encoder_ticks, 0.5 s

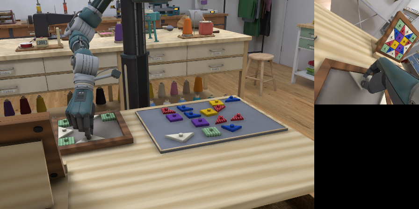R joints -23 37 31 81 26 -46 31, 318 -629 38, 3 0 -100, 60 -80 2, 3, tips 16 32 125, 16 56 126, 6 44 64, -10 42 57, -22 41 51. Torso joints 827. Base. Camera 1032 -1111 458, -62 70 -36, 76 66 -2
1792,2474,2403,2965,2345,1524,2397,3,16,32,125,16,56,126,6,44,64,-10,42,57,-22,41,51,827,0,0,2048

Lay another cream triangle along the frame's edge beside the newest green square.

1787,2474,2408,2976,2343,1516,2400,12,15,26,125,15,61,126,6,44,65,-10,42,57,-22,41,52,827,0,0,2048
